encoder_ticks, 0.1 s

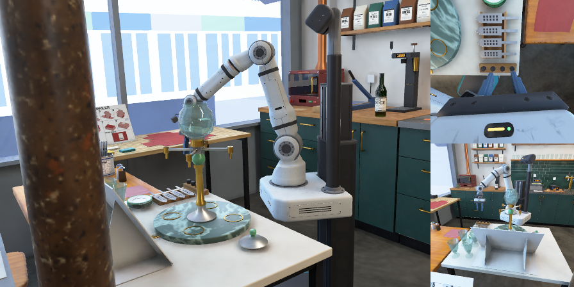R joints 22 9 119 12 47 -64, 478 -135 180, 15 10 -98, 55 -84 0, 38. Torso joints 399. Base. Camera 495 1560 557, -8 -98 -20, -99 9 -5
2303,2152,3402,2188,2578,1323,38,399,0,0,2048

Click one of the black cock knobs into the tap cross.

2347,2234,3411,2260,2520,1063,38,399,0,0,2048
